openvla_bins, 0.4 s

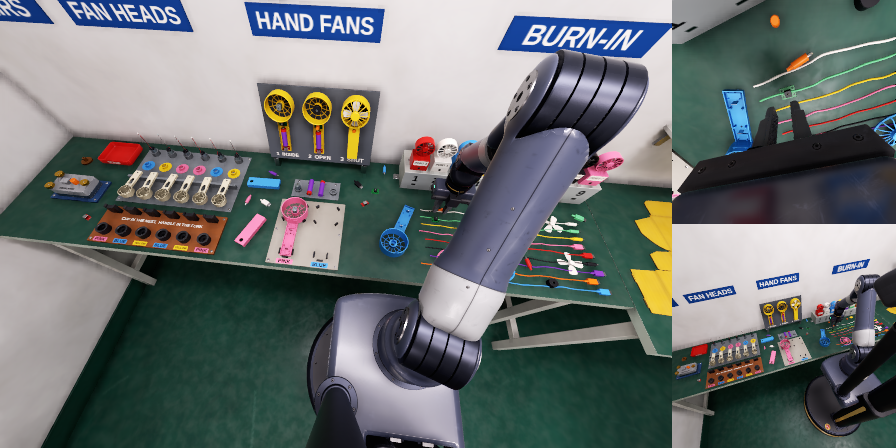R 340 -48 802, -1 49 87, 98 16 -8, 21. Base. Camera 743, 0 -49 -87

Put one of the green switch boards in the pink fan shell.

133 137 143 128 128 128 49 128 128 128
